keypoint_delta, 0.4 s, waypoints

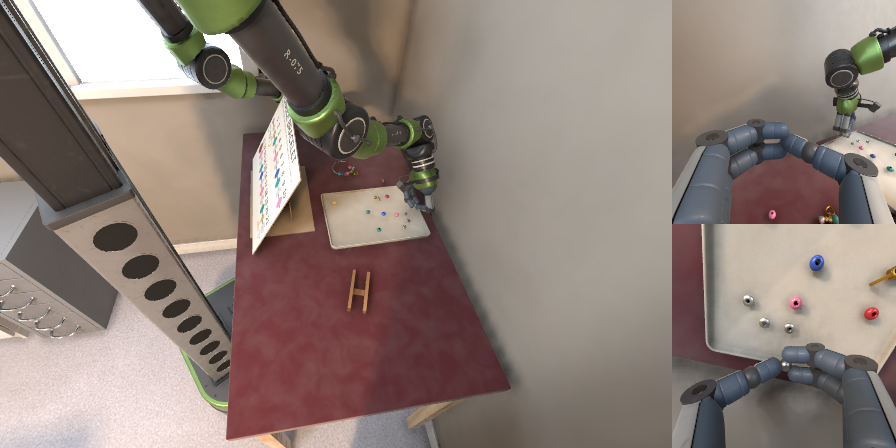R 262 699 652, 2 100 -3, -47 3 88, 2, tips 0 -11 129, 12 7 130, -12 11 131. L 64 540 916, 97 -5 -25, -24 19 -95, 0, tips 0 5 129, 12 -4 130, -12 -4 130. Base. Camera 732, 2 77 64, 100 -2 0

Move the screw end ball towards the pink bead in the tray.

R494493504500501505501500496t500501500i500501501m500497500 L500500500t500499499i500501499m500502499
